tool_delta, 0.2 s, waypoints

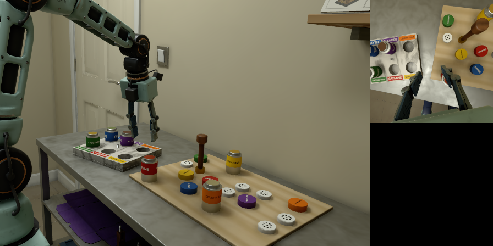R -115 307 1022, 9 98 20, 90 0 -43, 61. Base. Camera 450, 1 25 97, 100 -5 0

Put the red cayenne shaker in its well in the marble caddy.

R470536497498499506500
